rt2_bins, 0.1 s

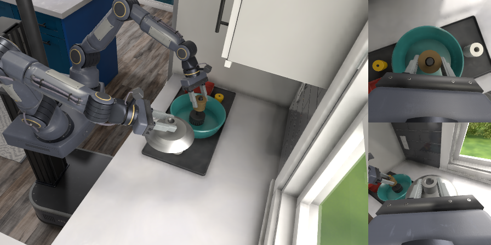R 592 -274 296, 85 38 -37, 41 -91 -1, 37. L 653 52 127, 43 -27 -86, -54 -84 0, 53. Base. Camera 705 -914 955, -8 70 -71, 97 21 10

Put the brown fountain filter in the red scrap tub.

0 128 128 128 128 128 128 192 128 129 146 128 128 129 143 128 128 128
